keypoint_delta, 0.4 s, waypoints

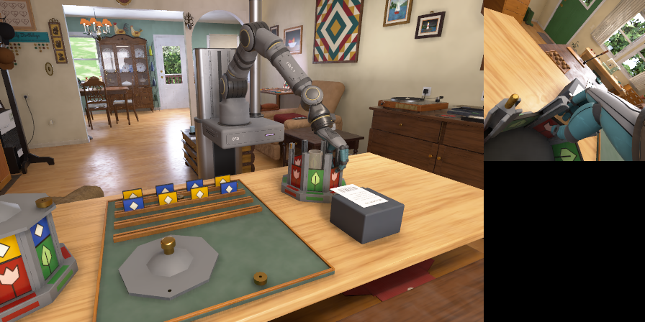R 269 283 783, 2 100 0, 43 -1 -90, 19, tips 12 24 104, 18 55 106, 4 55 105. Base. Camera 381, -1 32 95, 100 2 0

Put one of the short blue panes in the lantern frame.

R487428501498501503502501495t500500500i500501500m500500500 B500500500
